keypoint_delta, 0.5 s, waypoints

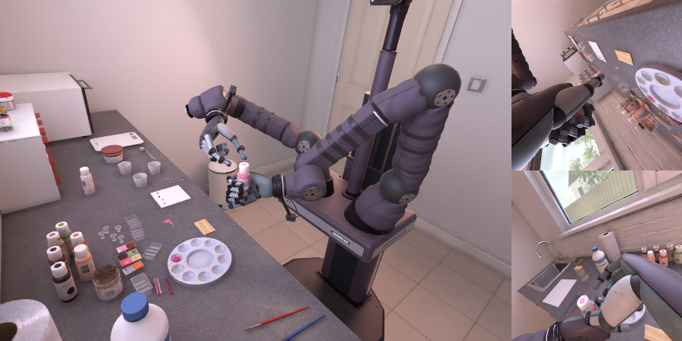R -37 329 678, 64 50 -59, -67 -1 -74, 23, tips 15 14 140, 15 69 141, 6 35 80, -9 32 70, -22 32 63. L -71 430 611, -80 8 -59, 58 -14 -81, 0, tips 73 -108 89, 22 -29 65, 6 -26 56, -11 -23 54, -26 -29 68. Camera 594, 3 47 88, 100 -5 0

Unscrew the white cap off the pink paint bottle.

R507499501504500503498500496t499500500i500500500m500500500r500500500l500500500 L500500500500500500500500500t498499500i501497495m500495499r500497497l500499496
